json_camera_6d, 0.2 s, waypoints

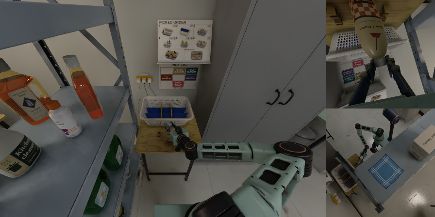R 44 113 811, -32 -32 89, -94 21 -27, 31. Base. Head 0 40. Camera 1536, 0 -76 -65
{"arm": {"position": [0.044, 0.113, 0.811], "rotation": [0.106, 0.924, 0.368, -0.940, 0.213, -0.265], "gripper": 0.031}, "base": [0.000, 0.000, 0.000], "head": [0.000, 0.702]}

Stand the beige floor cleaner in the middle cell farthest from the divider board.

{"arm": {"position": [0.044, 0.082, 0.793], "rotation": [0.108, 0.921, 0.375, -0.939, 0.218, -0.266], "gripper": 0.000}, "base": [0.000, 0.000, 0.000], "head": [0.001, 0.702]}
